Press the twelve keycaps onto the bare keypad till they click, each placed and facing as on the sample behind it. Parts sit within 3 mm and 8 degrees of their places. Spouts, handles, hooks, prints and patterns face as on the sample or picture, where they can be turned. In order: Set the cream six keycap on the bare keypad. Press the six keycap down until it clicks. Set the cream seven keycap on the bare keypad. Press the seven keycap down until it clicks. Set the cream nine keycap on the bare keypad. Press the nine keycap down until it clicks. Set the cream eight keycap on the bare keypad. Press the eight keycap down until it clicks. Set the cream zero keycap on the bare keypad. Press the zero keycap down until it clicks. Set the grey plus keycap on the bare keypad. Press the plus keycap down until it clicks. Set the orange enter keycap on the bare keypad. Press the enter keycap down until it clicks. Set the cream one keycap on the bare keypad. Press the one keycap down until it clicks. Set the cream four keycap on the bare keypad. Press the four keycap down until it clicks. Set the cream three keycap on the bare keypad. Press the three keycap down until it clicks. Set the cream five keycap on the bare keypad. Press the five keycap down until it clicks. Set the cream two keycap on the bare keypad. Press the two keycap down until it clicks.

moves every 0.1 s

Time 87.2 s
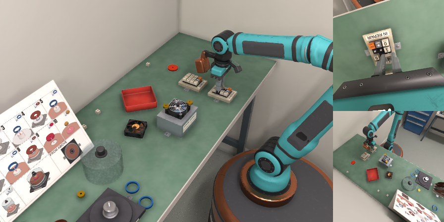C540 R558744578500600500446500416016

R501510500
R500507500
hold
hold
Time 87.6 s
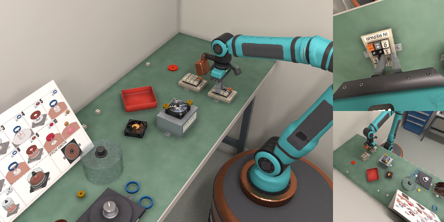C540 R558746578500600500446500416016

hold
hold
R501500500500500500514
hold
hold
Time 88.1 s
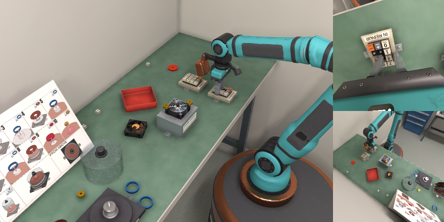C540 R558746578500600500446500416030

hold
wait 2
R501494499
R500490498
R495490492
